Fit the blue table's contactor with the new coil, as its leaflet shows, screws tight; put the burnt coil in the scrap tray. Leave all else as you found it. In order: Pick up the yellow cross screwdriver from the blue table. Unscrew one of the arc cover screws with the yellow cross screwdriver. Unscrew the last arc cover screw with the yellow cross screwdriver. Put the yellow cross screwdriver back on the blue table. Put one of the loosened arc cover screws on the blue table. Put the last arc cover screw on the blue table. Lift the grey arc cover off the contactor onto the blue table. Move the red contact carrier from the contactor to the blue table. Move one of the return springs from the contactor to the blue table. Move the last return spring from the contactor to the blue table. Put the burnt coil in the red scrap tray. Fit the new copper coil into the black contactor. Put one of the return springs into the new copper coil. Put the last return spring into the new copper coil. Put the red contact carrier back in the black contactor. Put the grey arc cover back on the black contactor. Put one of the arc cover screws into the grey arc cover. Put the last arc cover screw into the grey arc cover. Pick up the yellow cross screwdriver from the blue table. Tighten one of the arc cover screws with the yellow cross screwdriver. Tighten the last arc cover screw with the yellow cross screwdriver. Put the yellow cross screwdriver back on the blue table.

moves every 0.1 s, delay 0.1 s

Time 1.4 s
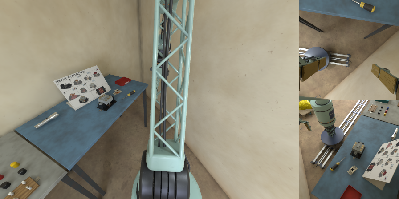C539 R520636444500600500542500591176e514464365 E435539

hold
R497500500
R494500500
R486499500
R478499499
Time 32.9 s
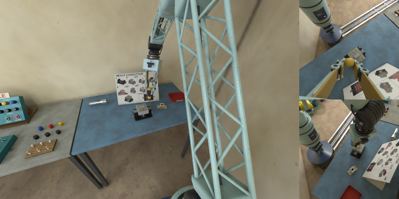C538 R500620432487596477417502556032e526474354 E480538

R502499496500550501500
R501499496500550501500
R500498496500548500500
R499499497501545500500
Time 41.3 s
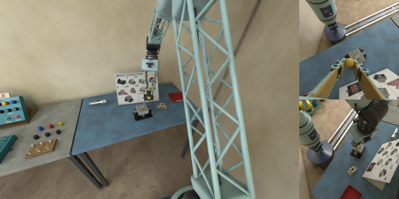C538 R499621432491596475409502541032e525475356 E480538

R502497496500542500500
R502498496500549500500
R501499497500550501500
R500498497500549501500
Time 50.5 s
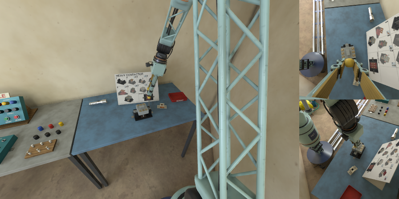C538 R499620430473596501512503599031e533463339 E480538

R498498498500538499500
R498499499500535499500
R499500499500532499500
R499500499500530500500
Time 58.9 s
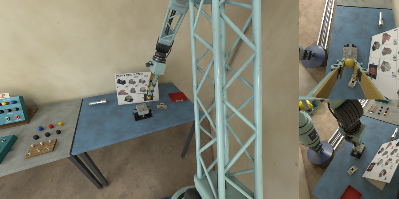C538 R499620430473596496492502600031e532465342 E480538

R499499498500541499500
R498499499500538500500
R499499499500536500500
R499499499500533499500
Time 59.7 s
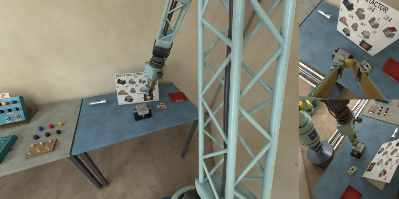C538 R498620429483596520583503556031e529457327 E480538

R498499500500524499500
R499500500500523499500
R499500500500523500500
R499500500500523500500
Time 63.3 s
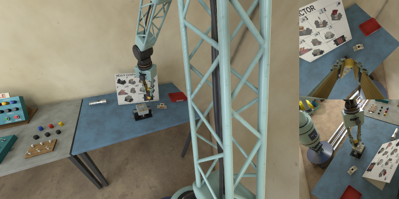C538 R498621429507596526592504461031e519458326 E480538

R501502501499475498500
R501502501500476498500
R501502500500477499500
R502502500500478499500
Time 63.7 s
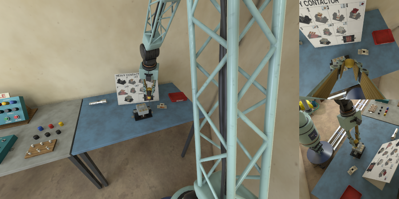C538 R498621430497596527600504498031e523457325 E480538

R501502501500478498500
R501502501500478498500
R501502501500478499500
R501502501501478499500
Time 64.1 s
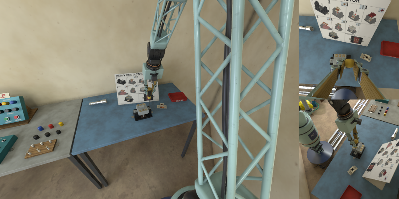C538 R499621430488596524595504532031e527457327 E480538

R501502501501477499500
R501502501500476499500
R501502502500474499500
R501502502501473499500
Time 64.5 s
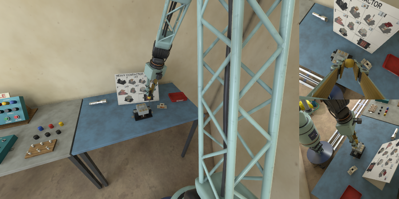C538 R499621430480596518576503564031e530458330 E480538

R501502503501471499500
R501502503501469499500
R500502504501466499500
R500502503501463499500
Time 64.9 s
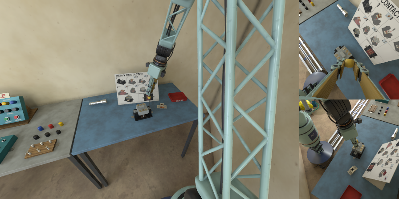C538 R499621431474596507538504593031e532462337 E480538

R499502503501461499500
R499502502501462500500
R499502501502464500500
R499502500502471500500
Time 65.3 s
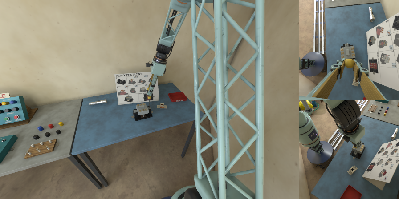C538 R499621432474596492481503598031e532467346 E480538

R499502499501480500500
R500502499501489500500
hold
hold
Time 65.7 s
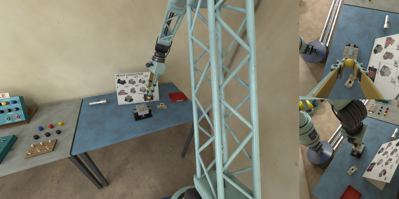C538 R499621431476596488462502593031e531469348 E480538

hold
R499500500500500499500
R499498500
R499494500
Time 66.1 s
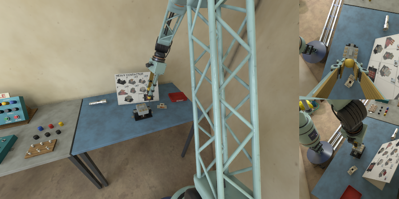C538 R499621431476596488462502593031e531469347 E480538

R499488500500502499500
R498483499498507498500
R496482499497513497500
R494487498495521495500
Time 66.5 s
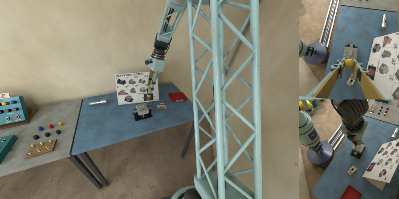C538 R498614431478597488473505596031e530466344 E480538

R492493497494528493500
R490497498493531492500
R490498497493532492500
R491499497494532493500
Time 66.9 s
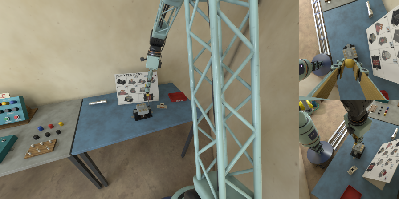C538 R495612430484598488520516597031e527466342 E480538

R491499497495532493500
R491499498496532493500
R491500498496532492500
R491500497496532492500
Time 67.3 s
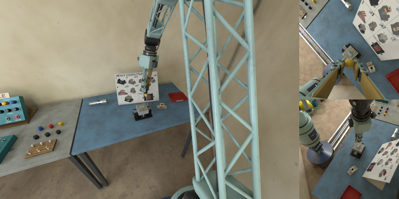C538 R490612429490599488570516570031e523466342 E480538

R490499497497532492500
R491499497497532492500
R491499497498533492500
R491499497498533492500
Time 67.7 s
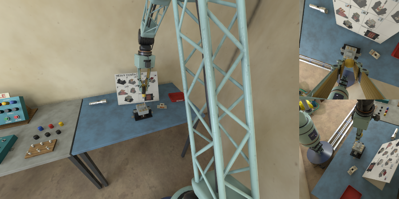C538 R486612428495599488594509532031e518466341 E480538

R490498496499533492500
R490499497499534492500
R490499497499534492500
R490499498500534492500
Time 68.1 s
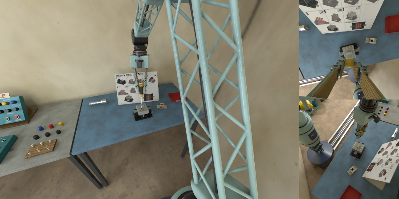C538 R482611426502599487596495474031e514467341 E480538

R491499497501534492500
R491499497501534492500
R491499497502534492500
R490500497502535492500
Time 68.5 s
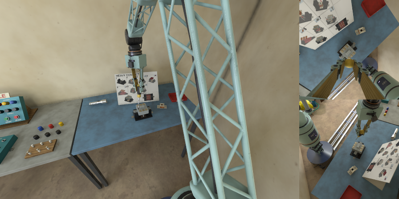C538 R478611425507599487573487433031e510468340 E480538

R490499496502534492500
R490500497503534491500
R490499497504534491500
R490499497504534492500
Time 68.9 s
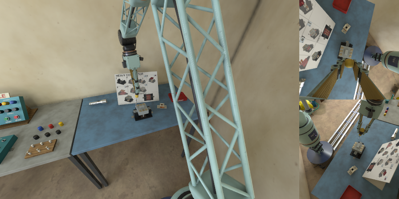C538 R474610424513598487527484405031e505469341 E480538

R491499497505534492500
R491499498505534492500
R490500497505533492500
R491502497506531492500
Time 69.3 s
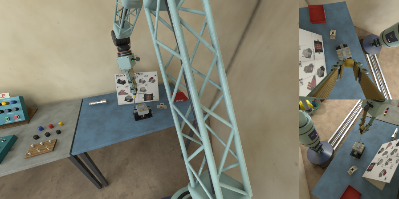C538 R469610422518597486474492404031e500471341 E480538

R492507497506528493500
R494515498504521495500
R496520499503514497500
R498519500501507499500
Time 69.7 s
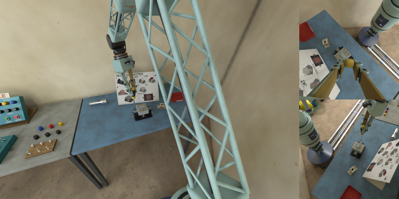C538 R467616421522596486443501418031e496474344 E480538

R499513500501502500500
R500506500
hold
hold
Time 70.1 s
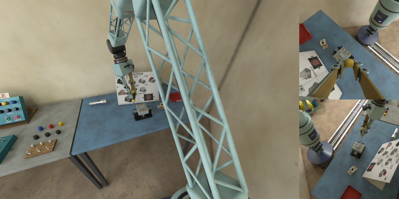C538 R466619422522597487441502419031e495475345 E480538

R500500500
hold
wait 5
R500501500500501499500
R500502500
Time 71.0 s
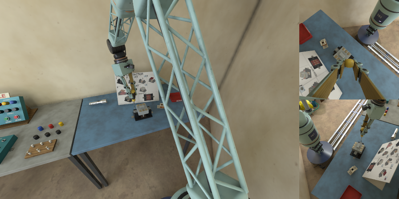C538 R467620421522597487441502419031e495475345 E480538

R500504501
R500503500
R500503500
R500503499500499500500
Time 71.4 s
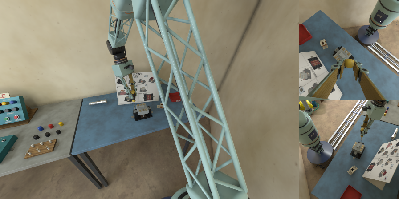C538 R467621422523596486441502419031e494476346 E480538

R499503499500493500500
R499503498501485500500
R499503497501475500500
R500503497500466500500
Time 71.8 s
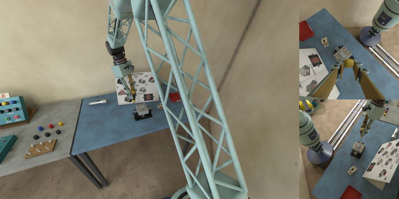C538 R466621421525596491455504411031e493474342 E480538

R501503497499457500500
R502503498498452500500
R503503498498452500500
R503503500497454500500
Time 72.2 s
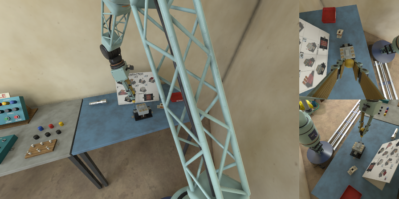C538 R466622420525596510520505402031e495467332 E480538

R503502499498457499500
R502502500499460499500
R502502500499462498500
R502502502498466498500
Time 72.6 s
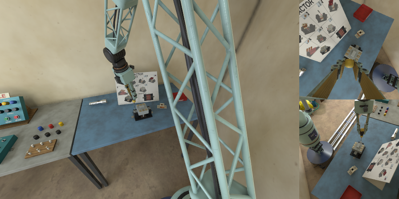C538 R467622419514596523576505435031e502461324 E480538

R502502501499469498500
R501502501499471498500
R501502500500473498500
R501502501500474498500
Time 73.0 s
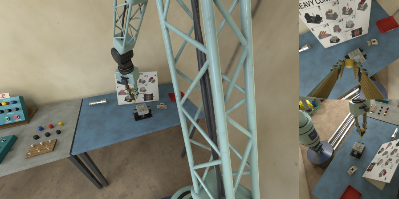C538 R468621420502596527597504478031e507458322 E480538

R501502501500475499500
R501502501500477498500
R501502501500478498500
R501502501501478499500
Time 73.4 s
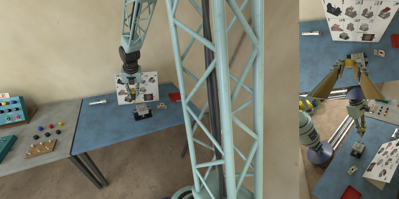C538 R468621420492596525599504516031e512458322 E480538

R501502502500478499500
R501502502500478498500
R501502501501478498500
R501502500502477499500
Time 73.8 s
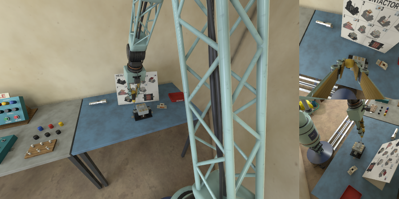C538 R469621420484597521587504549031e515458324 E480538

R501502502501477499500
R500502503500476498500
R500502502501474498500
R500502501502472499500
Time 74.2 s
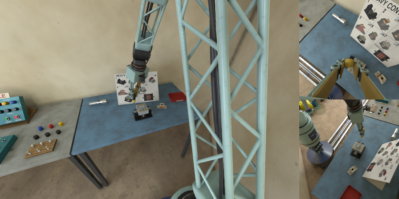C538 R469621421477596514563504578031e517460329 E480538

R500502502502469499500
R499502504501467498500
R499502503501465499500
R498502502502461499500
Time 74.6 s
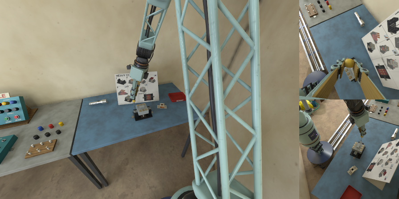C538 R469621422473596501518505598031e518464337 E480538

R498502502503458500500
R497502502503456500500
R497502502502454500500
R496502501502451500500
